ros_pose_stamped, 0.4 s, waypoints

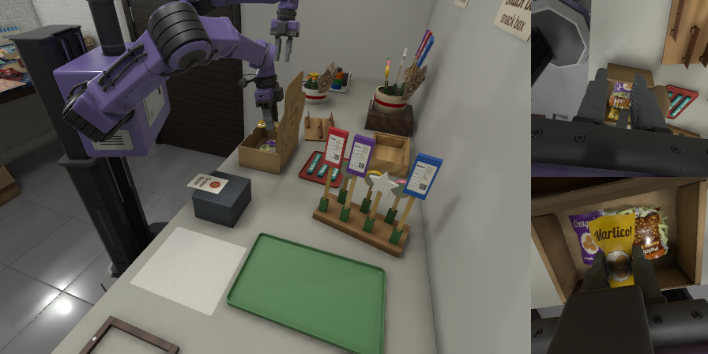R 499 -34 118, 16 -8 -98, -41 -91 0, 30. L 553 222 261, -8 -17 -98, 92 -40 0, 28. Base. Camera 417 -868 523, 6 80 -60, 100 -6 2
right_pose: {position: {x: 0.4993, y: -0.0338, z: 0.1185}, orientation: {x: 0.974, y: -0.210, z: 0.088, w: 0.021}}
right_gripper: {position: 0.0295}
left_pose: {position: {x: 0.5526, y: 0.2220, z: 0.2606}, orientation: {x: 0.832, y: 0.547, z: -0.080, w: 0.051}}
left_gripper: {position: 0.0280}
base: {forward: 0.0000, left: 0.0000, turn_left: 0.000}

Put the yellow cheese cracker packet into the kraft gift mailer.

right_pose: {position: {x: 0.4993, y: -0.0338, z: 0.0735}, orientation: {x: 0.974, y: -0.210, z: 0.088, w: 0.021}}
right_gripper: {position: 0.0294}
left_pose: {position: {x: 0.5534, y: 0.2213, z: 0.2606}, orientation: {x: 0.835, y: 0.543, z: -0.080, w: 0.049}}
base: {forward: -0.0011, left: 0.0000, turn_left: 0.000}
